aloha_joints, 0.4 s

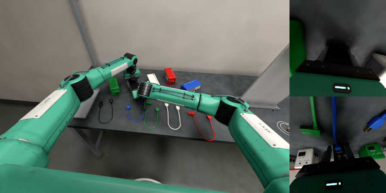R joints 67 10 -88 84 35 -63 59, 674 106 28, 56 26 -78, -42 91 0, 42. L joints 74 13 -79 41 74 -83 52, 789 171 13, -1 0 -100, 42 -91 0, 60. Torso joints 621. Camera 136 9 611, 67 7 -74, 11 -99 0
[1.292, 0.228, -1.379, 0.711, 1.300, -1.447, 0.902, 0.54, 1.177, 0.175, -1.539, 1.472, 0.618, -1.093, 1.030, 0.38, 0.621]

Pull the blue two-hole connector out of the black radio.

[1.292, 0.228, -1.378, 0.710, 1.301, -1.445, 0.898, 0.45, 1.177, 0.173, -1.538, 1.468, 0.620, -1.092, 1.027, 0.02, 0.621]
